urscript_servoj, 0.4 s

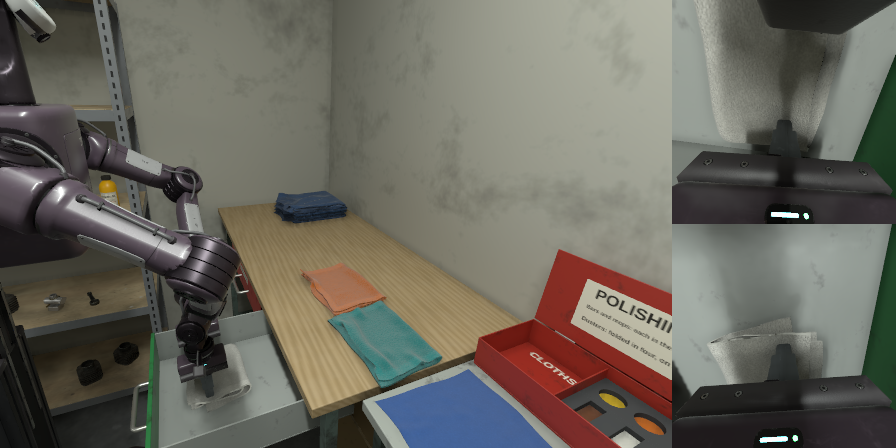R joints 62 21 -124 91 -43 -30 68, 318 -87 714, 7 0 -100, -100 3 -7, 0. L joints 63 13 -125 87 -46 -28 71, 322 49 713, 7 0 -100, -100 2 -7, 0. Torso joints 820. Base. Camera 280 -852 1441, 43 84 -34, 89 -45 3
servoj([1.0888, 0.3674, -2.1691, 1.5909, -0.7586, -0.5295, 1.1856]) # right
rq_move(255) # right
servoj([1.1018, 0.2306, -2.1860, 1.5167, -0.7947, -0.4924, 1.2332]) # left
rq_move(255) # left
set_torso([0.820])
set_base([0.000, 0.000, 0.0000])

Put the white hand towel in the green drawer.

servoj([1.0907, 0.3680, -2.1912, 1.5739, -0.6698, -0.6351, 1.1376]) # right
servoj([1.1072, 0.2259, -2.2117, 1.4990, -0.7169, -0.5970, 1.1996]) # left
set_base([0.000, 0.000, 0.0001])
